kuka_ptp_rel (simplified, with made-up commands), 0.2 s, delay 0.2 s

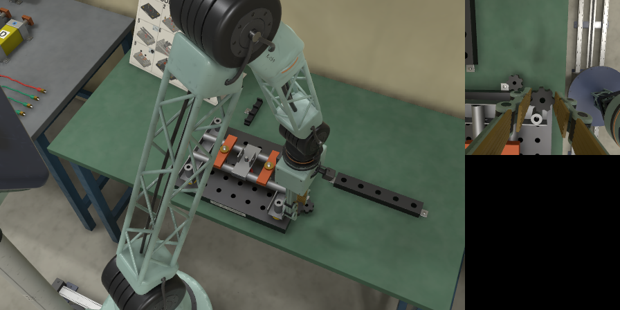R joints 44 20 141 -1 18 -107, 360 -327 146, 0 -1 -100, -90 44 -1, 44. Torso joints 92. Base. Camera -335 -282 1368, 57 10 -82, 12 -99 -4

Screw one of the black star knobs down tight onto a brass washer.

PTP_REL {A1 -3.87, A2 0.12, A3 -1.90, A4 -0.29, A5 2.00, A6 -11.13}
GRIP(32.6)
